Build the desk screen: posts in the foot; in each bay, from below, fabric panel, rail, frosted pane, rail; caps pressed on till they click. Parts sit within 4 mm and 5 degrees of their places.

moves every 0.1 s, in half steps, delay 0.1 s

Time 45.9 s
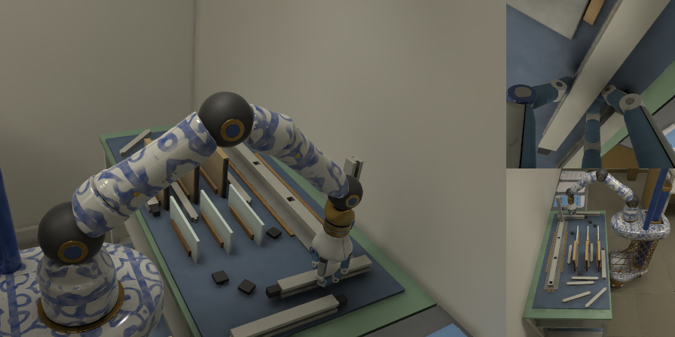C531 R555697447500600500544500410015t500470646i505507647m495507646e490590428

R500404500
R500394500
R500392500
R500392500500500500500
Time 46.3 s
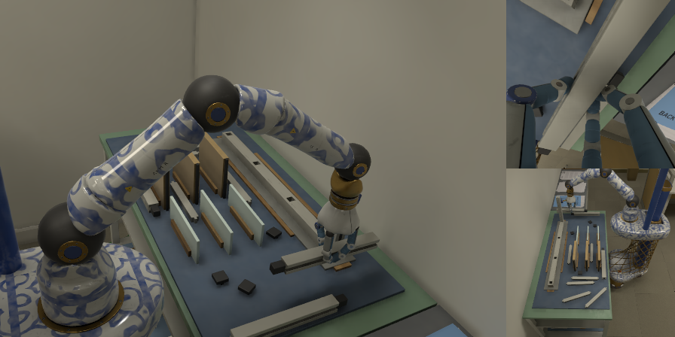C531 R555677447500600500544500410015t500470646i505507647m495507646e483582426

R499390502
R497390505501498498500
R498392508502498496500
R498394512502496492500
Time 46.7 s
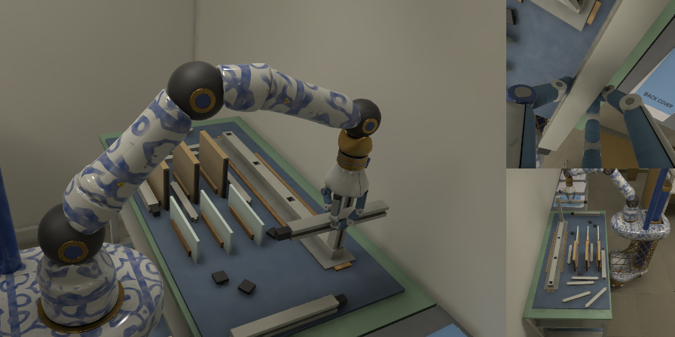C531 R554653448501600500545500411015t500470646i505507647m495507646e477576424

R494398520503494490500
R488412530504490484500
R486428543509486475500
R480448558513482468500
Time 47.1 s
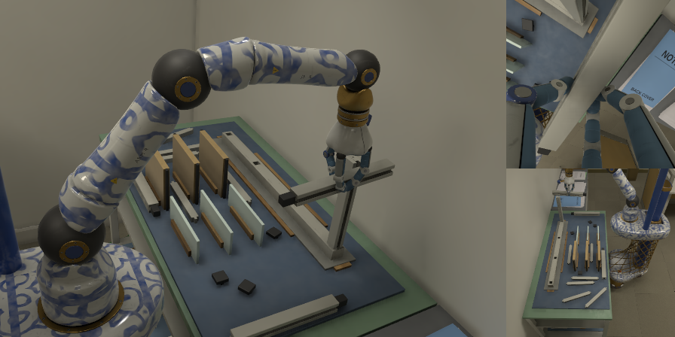C531 R553631452510599503549498413015t500470646i505507647m495507646e471571423

R475468568514480462500
R473492581518476458500
R468510589522474455500
R467524591524474456500
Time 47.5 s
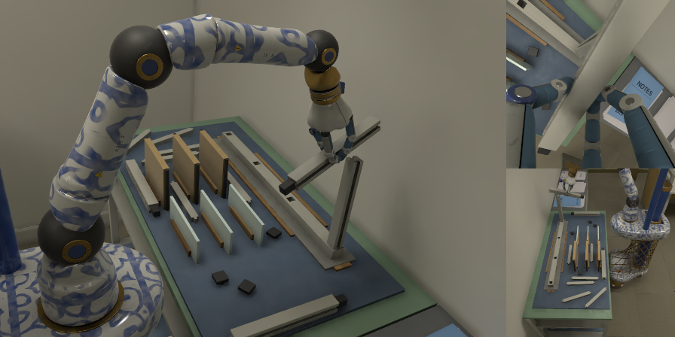C531 R549624468535592517561491421015t500470646i505507647m495507646e455563421

R468532594527474458500
R469540592529476459500
R471544591531480460500
R475546589537490465500
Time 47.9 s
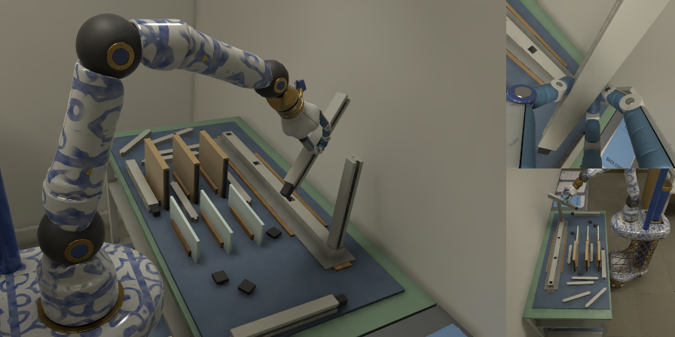C531 R543631489557571542571484431015t500470646i505507647m495507646e445560418

R478548588543502471500
R484550585546512470500
R492552575546522470500e544546601
R496556562542528473500
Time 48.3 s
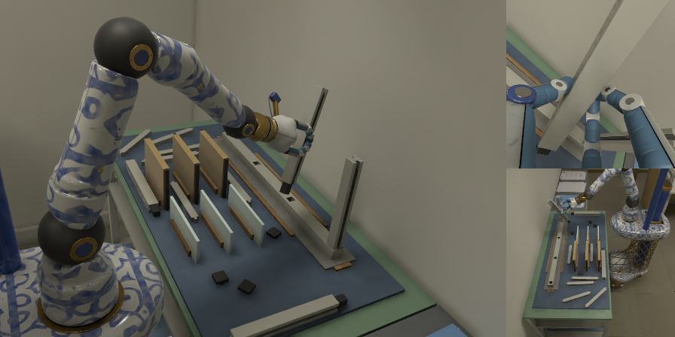C531 R540640509571539558567488426015t500470646i505507647m495507646e451563428

R498554551536530471500
R500548538527528476500
R499540527518522480500
R500530513510514485500
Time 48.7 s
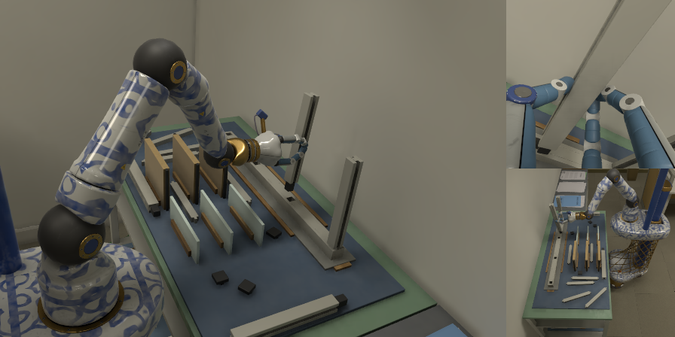C531 R540650521587509548548498412015t500470646i504507647m495507646e459578452

R499520506506508492500
hold
R500502500
hold
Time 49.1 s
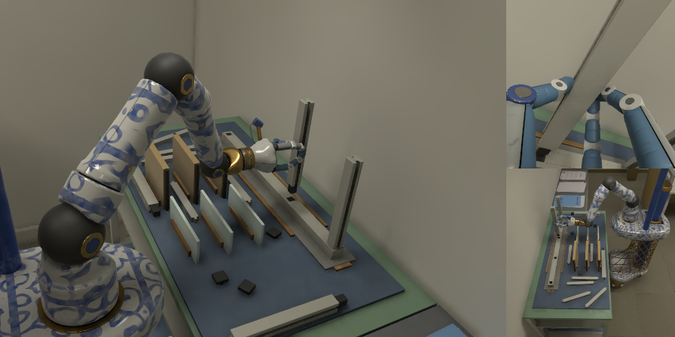C531 R540654523591500542542500409015t500470646i504507647m495507646e461585459

hold
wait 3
R501498498
hold
hold
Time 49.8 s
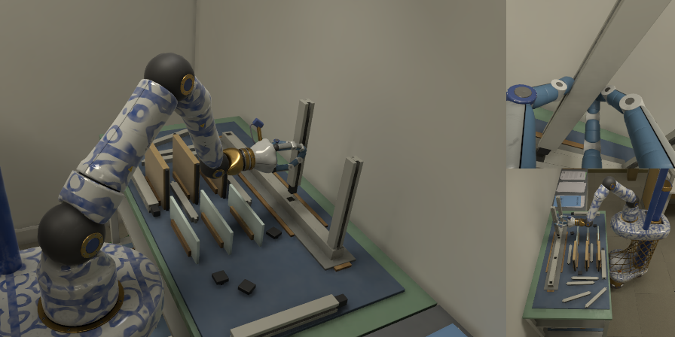C531 R540654523591500542542500409015t500470646i504507647m495507646e461586459

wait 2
R500502500
R500506500
R500508500
R498508499498500499500
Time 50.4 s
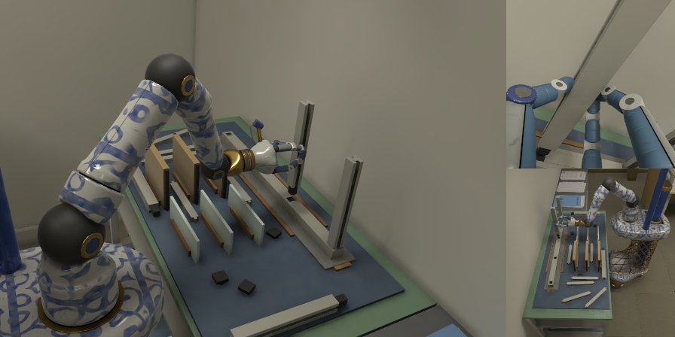C531 R540656523591500542542500409015t500470646i504507647m495507646e462586460

R498508499
R500508500
R500508500
R500508500
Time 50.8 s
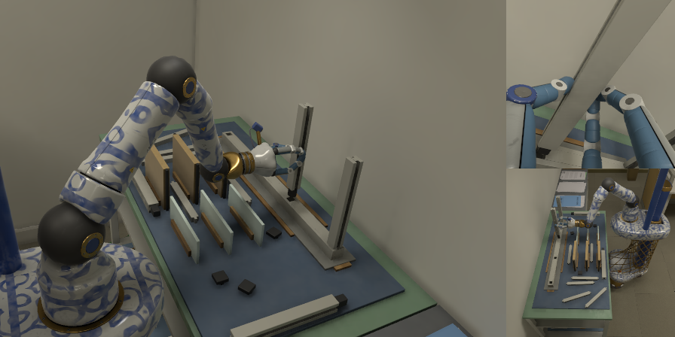C531 R540658523591500542542499409015t500470646i504507647m495507646e462587461

R500508500
R500508500
R500508500
R500508500
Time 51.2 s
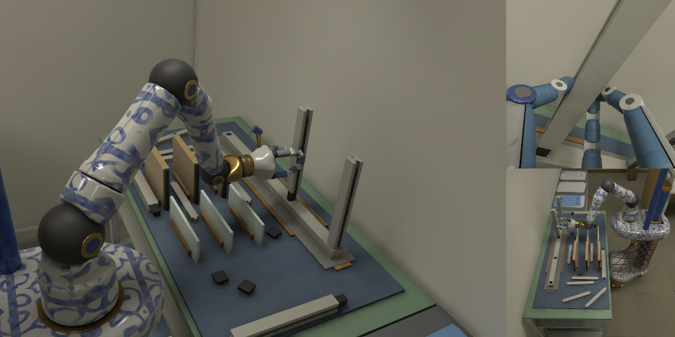C531 R540660523591500542542499409015t500470646i504507647m495507646e463589462

R498508499
R498508499
R500510500
R500508500
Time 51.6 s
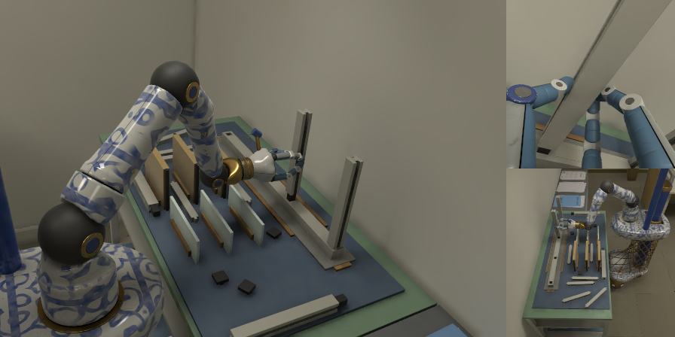C531 R540662523591500542542499409015t500470646i504507647m495507646e463590463

R501508498
R501510498
R500510500
R498508499
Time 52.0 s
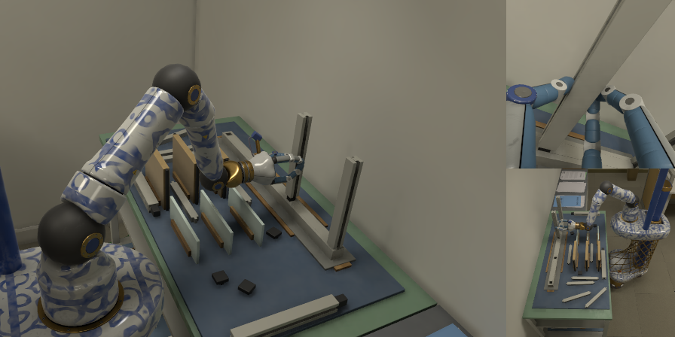C531 R540665523591500542542499409015t500470646i504507647m495507646e464592464

R498508499
R500508500
R500508500
R501508498
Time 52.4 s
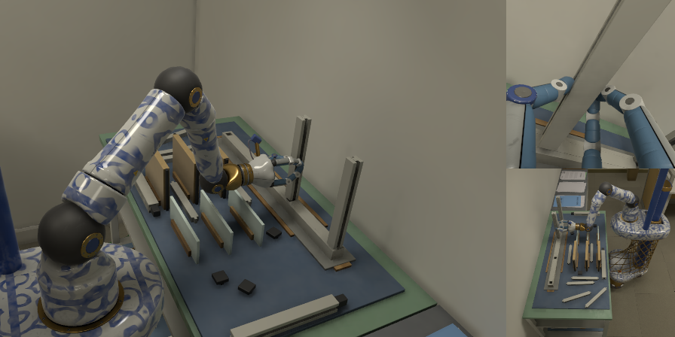C531 R540667523591500542542499409015t500470646i504507647m495507646e465594465

R501508498
R500506500
hold
hold
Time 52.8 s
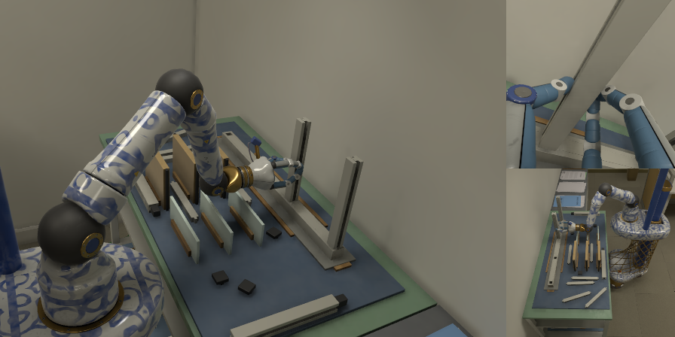C531 R540668523591500542542499409015t500470646i505507647m495507646e465595465

R500504500t500525489i472480474m527481475
R500506500t500509497i489492493m510493493
Rt500499500i500501500m499500500
Rt500499500i501501500m499501500
Rt500499500i501501500m499501500
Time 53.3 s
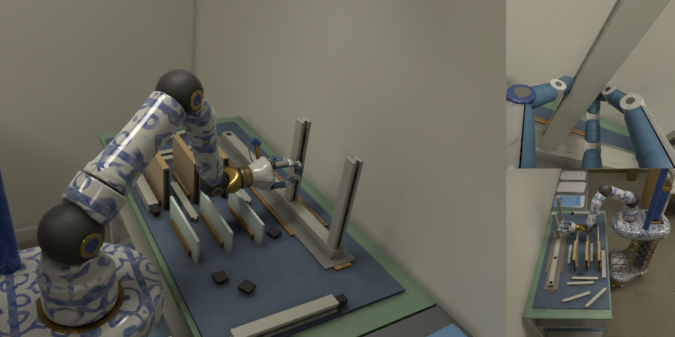C531 R540668523591499542542499409017t500469646i506507647m494507647e465596466

Rt500499500i501500499m499500499
Rt500495500i505502499m494502499
Rt500487500i515506499m481507499
Rt500481500i527512499m470513499
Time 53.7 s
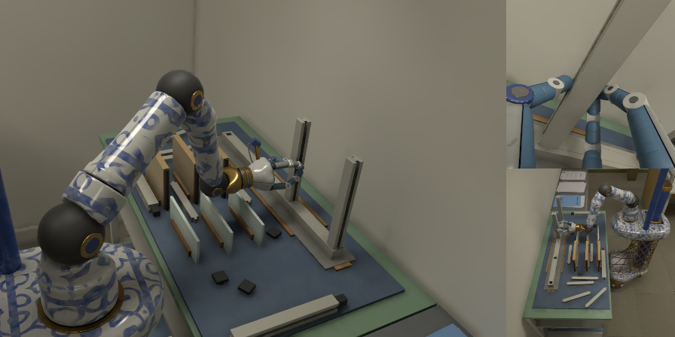C531 R540669523591500542542499409023t500466646i508509647m492509646e465596466

R498498499t500482500i526512500m474512500
R489490494t500490500m484508500
R477478488501500498500t500502500i504501500m498500500
R466458484t500511501
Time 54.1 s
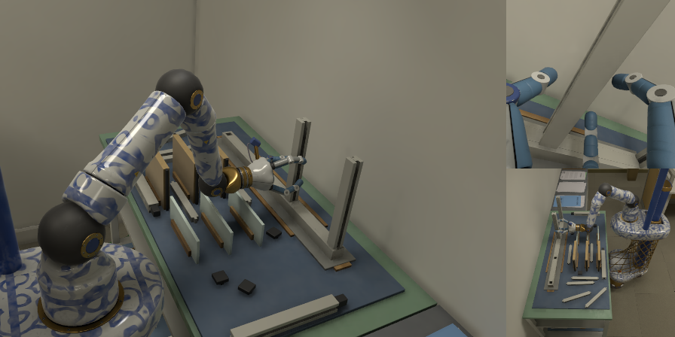C531 R539668522591500542542499409074t500446646i534521647m465521646e465595465

R459440483t500512501
R469418486t500508500i499499500m500500501
R486400492t500506499i491494498m510495499
R496392498t500502500i499500500m501500501
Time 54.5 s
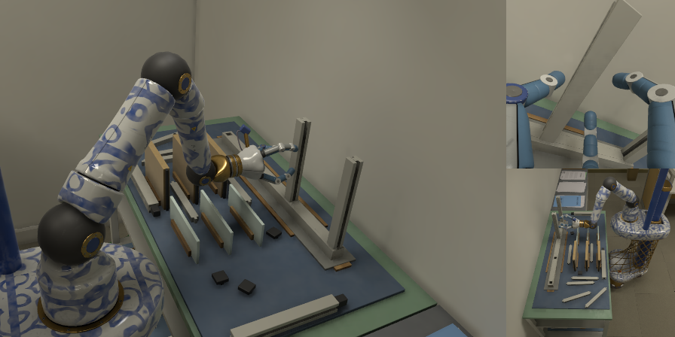C531 R532655519591499542542499409064t500458647i533519647m466519646e459583459

R498390499t500504499i497498499m504498499
R498388499t500502500i504503500m496502500
R500390500i503502500
R498412492491498500500
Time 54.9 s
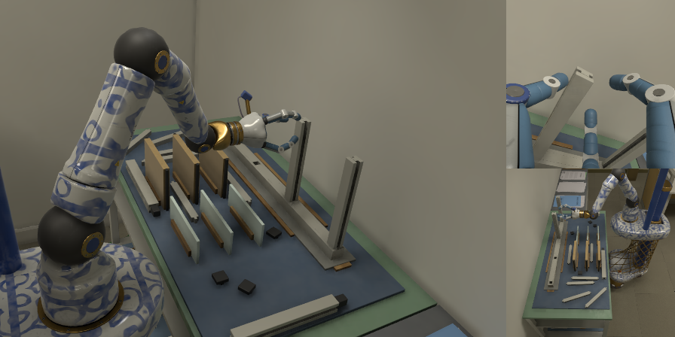C531 R531631519591499542542499409056t500462646i530517646m470517646e450570445

R493438483479496498500
R487474468464494495500
R483510455451490494500
R481528447445486493500
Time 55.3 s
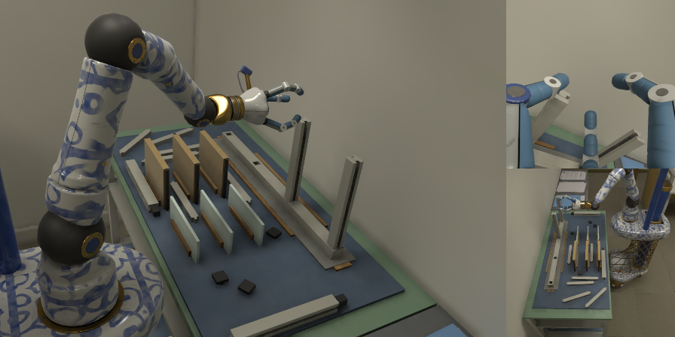C531 R529618515590504544544483412060t500462646i533519646m467519646e443563432

R480536444441486491500
R479538446439484490500
R481538447441482491500
R482536445443480492500
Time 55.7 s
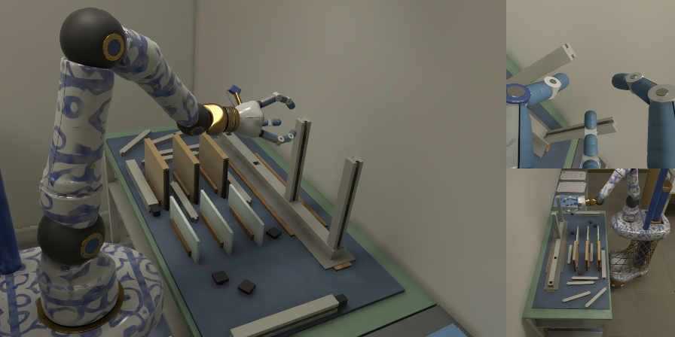C531 R524625503585519549551445434060t500462646i533519646m467519646e437559422

R485536444443480492500
R485536444444478490500
R486536445444476490500
R489534444444474490500
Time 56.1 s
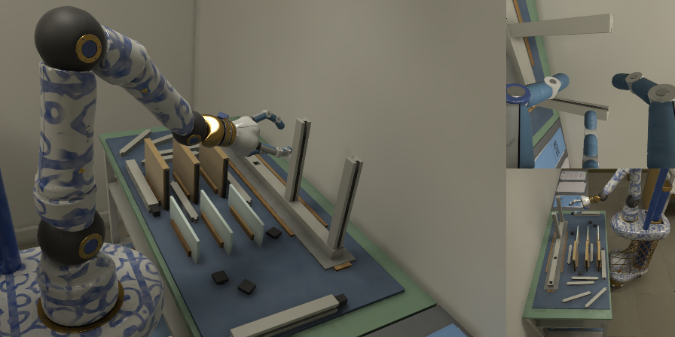C531 R520634491579535551553419473060t500462646i533519646m467519646e432557413

R492534443444474490500
R492536443446472491500
R494536443446472491500
R497536442446470491500
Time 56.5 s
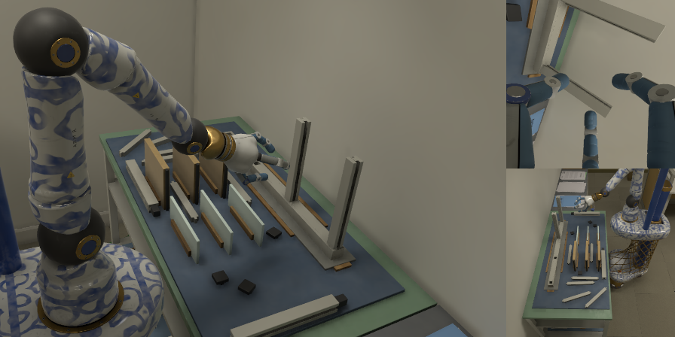C531 R518642478572550549546414520060t500462646i533519646m467519646e428557406

R501536444447468492500
R504540438448470495500
R507542431446470496500
R511542429445470500500
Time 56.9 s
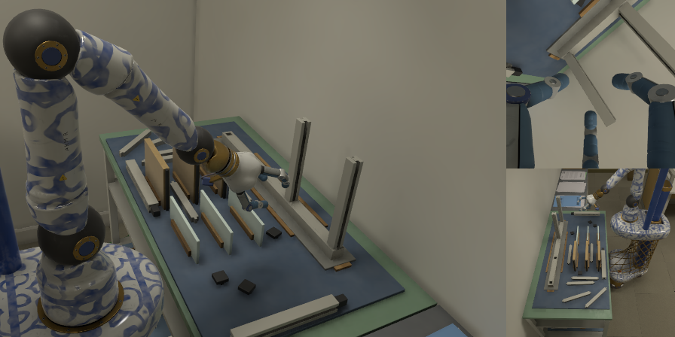C531 R517651465564564542531428563060t500462646i533519646m467519646e426557404

R515546426445472505500
R518550424446470507500
R522548425450466509500
R524550426454464514500
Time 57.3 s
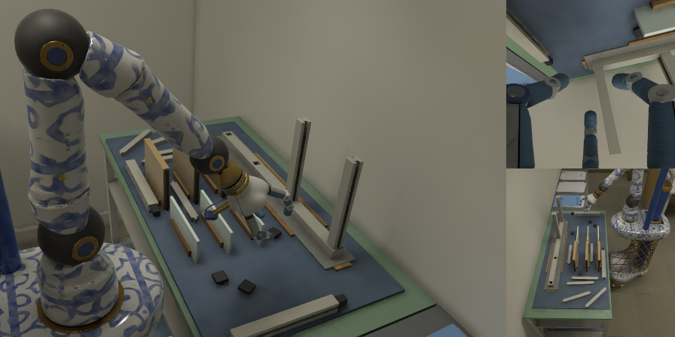C531 R518660450556578528515457589060t500462646i533519646m467519646e430557406

R524552429457460518500
R525556432459458521500
R527560433465456527500e584522552
R526564439473458529500
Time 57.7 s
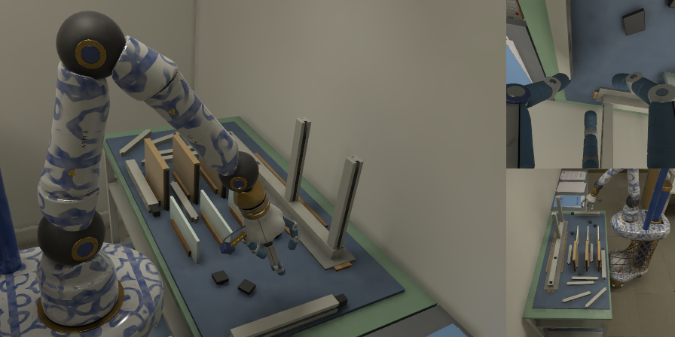C531 R523673432537592512485493599060t500462646i533519646m467519646e443559414

R522564451484460525500
R514552465492470519500
R508534481496484512500
R501518494
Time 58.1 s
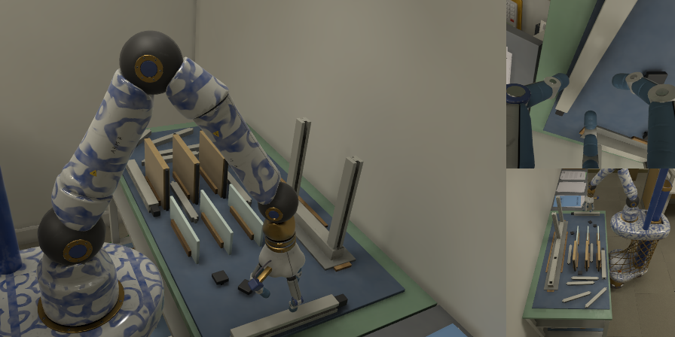C531 R527687421515599507458500591060t500462646i533519646m467519646e462566420

R501506498500498500500
R500500500
hold
hold
